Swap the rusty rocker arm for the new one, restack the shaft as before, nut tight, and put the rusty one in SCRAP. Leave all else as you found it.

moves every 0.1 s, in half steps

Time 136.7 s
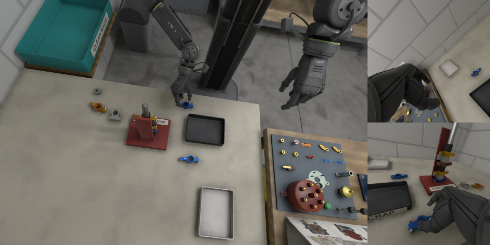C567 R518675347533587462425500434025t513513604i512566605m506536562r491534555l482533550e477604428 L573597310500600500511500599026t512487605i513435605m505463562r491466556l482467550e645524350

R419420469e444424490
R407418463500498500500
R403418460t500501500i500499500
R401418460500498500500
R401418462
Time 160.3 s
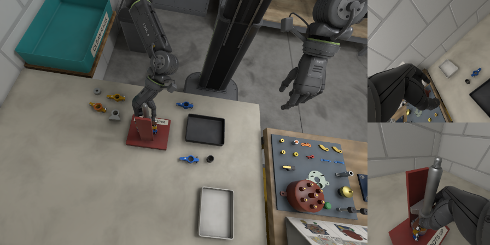C567 R483654315518586453406500465017t512519605i512560606m505536562r492534556l482533550e472593412 L573597310500600500511500599026t512487605i513435605m505463562r491466556l482467550e645524350

Rt501515495i502485495m500500497
Rt501518495i502483495r500500497
R502496502t502520494i502481494m500500497l501500498
R502482502m500500497r500500498
R502464502r500500498l501500498
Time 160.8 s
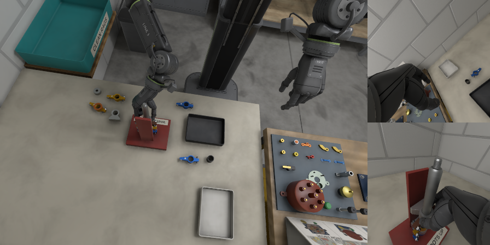C567 R483653315518586453406501465015t513520604i512558605m505537557r492533552l483533547e472592412 L573597310500600500511500599026t512487605i513435605m505463562r491466556l482467550e645524350

R502436502m500500497r500500498l500500498
R502412502e478462501
R502394502m500500498r500500498l500500498e474452501
R502384502m500500498r500500498e474450499
R502380502e478452497
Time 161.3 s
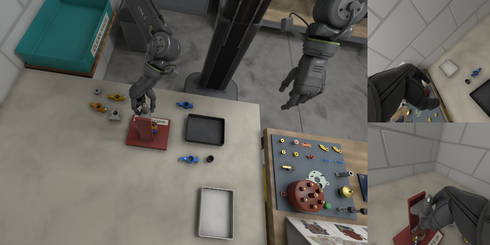C567 R483638315518586452406500465015t513520604i512558605m505537554r492533550l482533545e468585413 L573597310500600500511500599026t512487605i513435605m505463562r491466556l482467550e645524350

R500384504
R502400504t501520494m500501499r500501499l500501499
R502424504
R502452502
R502476502
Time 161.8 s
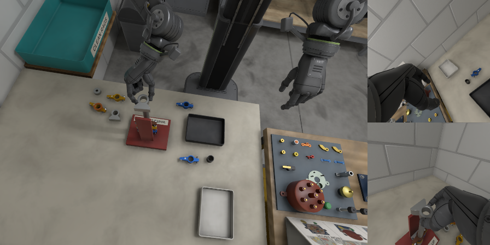C567 R483619316518586453406500465015t512520604i512558605m505538553r492534548l482534543e464578413 L573597310500600500511500599026t512487605i513435605m505463562r491466556l482467550e645524350

Rr499501499l500501499
hold
hold
R482498507
R459500514r500501499
R427510529498502500500
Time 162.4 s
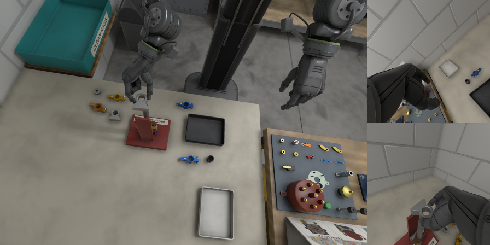C567 R481619316518586453406501465015t512520604i512558605m505538553r491535547l482535543e464577415 L573597310500600500511500599026t512487605i513435605m505463562r491466556l482467550e645524350

R408526545496504500500
R416558559494504500500
R437586568494504500500
R469610569494504500500
R491624568494504500500
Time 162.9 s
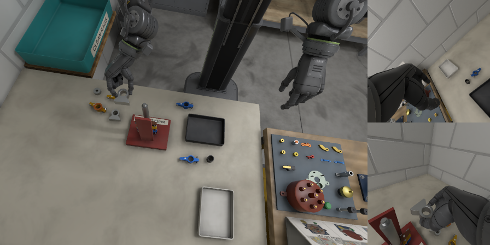C567 R466628325517585450406500467015t512520604i512558605m505538553r491536547l482535543e460572426 L573597310500600500511500599026t512487605i513435605m505463562r491466556l482467550e645524350

R506630566494504498500e507530516
R512632566494504498500
R511630568496504498500
R513630569496504500500
R512630566496504500500
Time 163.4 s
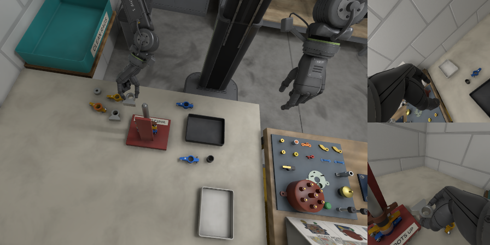C567 R467657339517582446405500470015t512520604i512558605m505538553r491536547l482535543e462580429 L573597310500600500511500599026t512487605i513435605m505463562r491466556l482467550e645524350

R512630558496504500500
R510618544e543584516
R509600528e547582518
R503574516e543568516
R502550510t501515496i502486496e534552511
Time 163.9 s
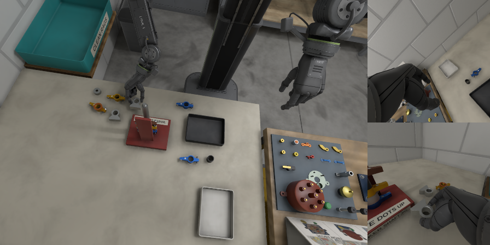C567 R468680347516581444404500471015t512520604i512558605m505538553r491536547l482535543e470595433 L573597310500600500511500599026t512487605i513435605m505463562r491466556l482467550e645524350

R500528506t501505499i501495499e524532507
Rt500499500i500501500e514520507
Rt500499500i500501500
Rt500498500i500502500
R502498500t500498500i500502500
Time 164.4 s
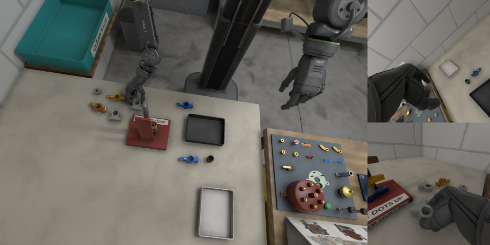C567 R468684347516581444404500472019t512518604i512561605m505538553r491536547l482535543e473600434 L573597310500600500511500599026t512487605i513435605m505463562r491466556l482467550e645524350

Rt500494500i500505500m500500501r500499501l500499501
Rt500493500i500506500m500499505r500498503
Rm500500505r500499505l500499503
Rt501498500m500500505
Rm500500505r500500502l501499505
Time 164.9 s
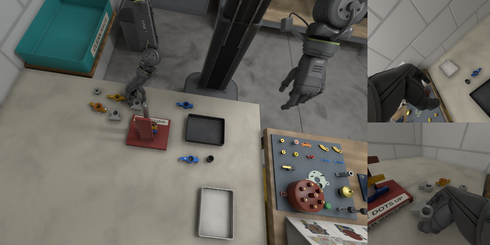C567 R468684347516581444404500472028t512511604i512567605m505537558r491534551l482534545e473600434 L573597310500600500511500599026t512487605i513435605m505463562r491466556l482467550e645524350

Rr500501503
Rl500500502
Rm500500501r500500502l500500501
Rm500500501r500500501l500500501
hold
Rr500500501
Rl500500501
Rr500499501
R502486502
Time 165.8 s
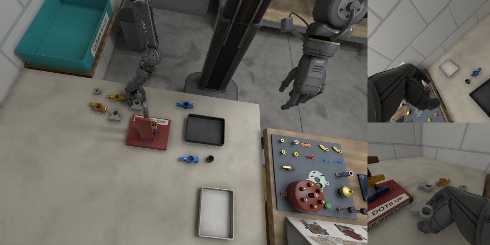C567 R468684347516581444404500472028t513511604i512567605m505537562r492534555l482533550e473600434 L573597310500600500511500599026t512487605i513435605m505463562r491466556l482467550e645524350

R502466502498500498500e491486514
R504442492500492498500e479470513
R505422476502482500500e468454503
R508412456504468502500t500501500i501499500e461440485
R506406440506460504500
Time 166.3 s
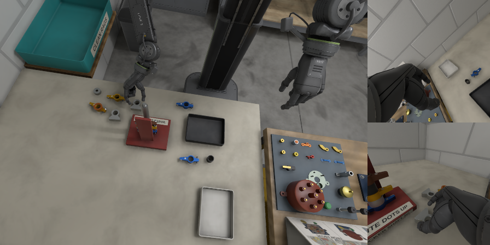C567 R469673344520582446406500465028t513511604i512567605m505537562r492534555l482533550e469593435 L573597310500600500511500599026t512487605i513435605m505463562r491466556l482467550e645524350

R508406434508454506500t500503500i501497500
R509408430510450506500t500501500i500499500
R519414425508452506500t500503500i500497500
R531424417508458504500t499500500i500501500
R541444421504468502500t500499500
